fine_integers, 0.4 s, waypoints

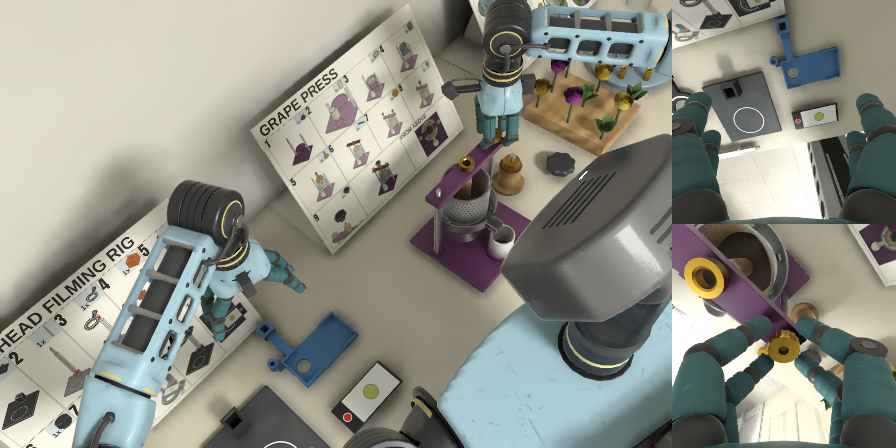R 472 -243 209, 0 0 -100, 87 -49 0, 19, tips 19 -18 131, 19 18 131, -19 17 131, -19 -17 131. L 401 255 253, 0 0 -100, 0 -100 0, 112, tips 19 66 131, 19 -66 131, -19 -66 131, -19 66 131. Base. Camera -52 271 1014, 53 -20 -82, -51 -85 -13
47195,-24254,20892,-27078,-15921,-17,1887,1901,-1757,13101,1857,1750,13095,-1857,1713,13134,-1857,-1703,13090,40070,25486,25330,31410,2,-43,11170,1856,6610,13104,1857,-6608,13104,-1857,-6608,13104,-1857,6613,13102,0,0,0

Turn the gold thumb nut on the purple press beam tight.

47127,-24260,20899,-16644,-26627,12,1888,1898,-1728,13088,1857,1840,13092,-1857,1721,13129,-1857,-1687,13082,40072,25536,25311,31412,1,-25,11170,1856,6610,13104,1857,-6608,13104,-1857,-6608,13104,-1857,6613,13102,-6,38,1
